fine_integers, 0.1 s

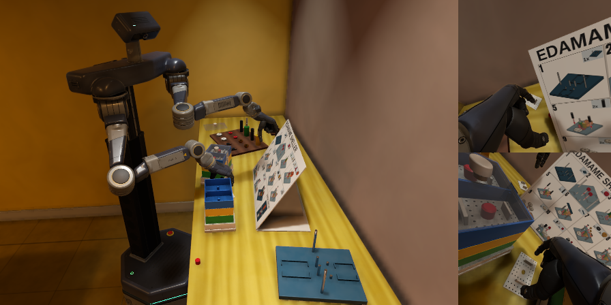R 455 -26 54, 0 0 -100, 73 69 0, 47, tips 15 4 124, 15 89 125, 6 43 74, -10 40 66, -22 39 60. L 551 288 173, 15 -10 -98, -68 -74 -2, 46, tips 15 -5 124, 15 -89 126, 6 -43 74, -10 -40 66, -22 -40 59. Base. Camera 998 -1000 795, -41 79 -46, 89 45 -2
45548,-2625,5372,12441,28834,11,4661,1508,448,12446,1511,8869,12521,644,4349,7423,-1013,4039,6608,-2172,3881,5958,55077,28808,17325,28743,-11201,2697,4643,1510,-470,12412,1543,-8881,12590,644,-4345,7398,-1017,-4034,6624,-2180,-3956,5901,0,0,0

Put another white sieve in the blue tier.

45590,-2566,4368,12440,28849,6,4647,1512,441,12444,1515,8837,12520,645,4349,7433,-1016,4047,6616,-2147,3877,5960,56971,32562,17228,29574,-8843,2995,4671,1503,-442,12484,1537,-8905,12587,643,-4339,7401,-1021,-4031,6569,-2155,-3958,5914,-7,-25,2
